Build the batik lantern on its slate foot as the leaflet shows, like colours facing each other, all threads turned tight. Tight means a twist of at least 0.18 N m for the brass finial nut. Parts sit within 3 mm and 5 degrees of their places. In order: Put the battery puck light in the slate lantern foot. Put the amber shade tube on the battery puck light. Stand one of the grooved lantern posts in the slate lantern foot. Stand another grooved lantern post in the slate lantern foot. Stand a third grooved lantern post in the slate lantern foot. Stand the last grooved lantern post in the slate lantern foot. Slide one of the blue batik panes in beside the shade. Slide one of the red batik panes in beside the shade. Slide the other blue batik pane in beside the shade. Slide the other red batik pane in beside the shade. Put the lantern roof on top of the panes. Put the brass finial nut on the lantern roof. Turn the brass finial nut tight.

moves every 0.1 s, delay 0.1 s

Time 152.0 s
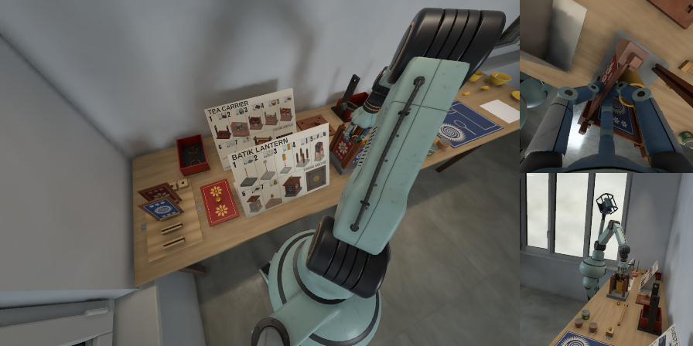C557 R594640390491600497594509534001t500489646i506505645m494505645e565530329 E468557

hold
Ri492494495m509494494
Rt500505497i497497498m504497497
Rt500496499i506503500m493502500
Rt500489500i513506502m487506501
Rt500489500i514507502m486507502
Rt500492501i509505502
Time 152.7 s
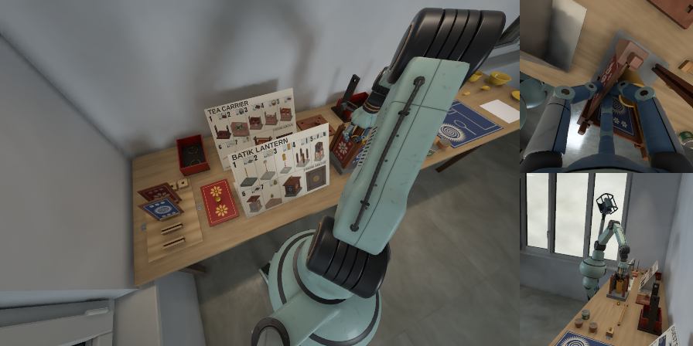C557 R594640390491600497594509534012t500484646i511507645m489507645e565530329 E468557

Rt500497501m496502501
Ri501500500
Rt500501500
hold
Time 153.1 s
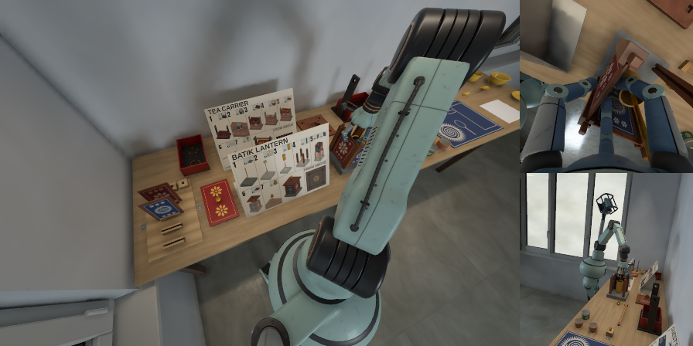C557 R594640390491600497594509534030t500477647i520511647m480512647e565530329 E468557

hold
R501490500t500497500i502502500m498501500
R502478500
R502466501m498501500
R499459501501500500500
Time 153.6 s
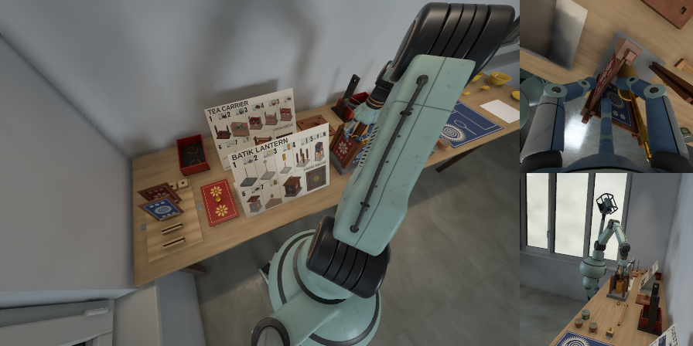C557 R595632390491600498594509534035t500474647i522513647m478512647e564527326 E468557

R491452500503499498500
R480448498505497497500
R466452496507496495500
R456459495509494494500
